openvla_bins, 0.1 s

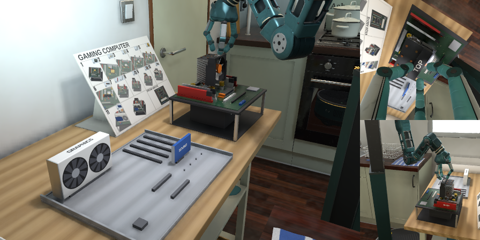R 137 -246 1090, -7 90 44, 84 29 -46, 35, tips 0 -25 153, 22 13 153, -23 13 152. Base. Camera 488, 0 -91 -41

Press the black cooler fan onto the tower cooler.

127 128 128 128 128 128 43 128 129 128 127 127 128 129 128 128 128 128 128
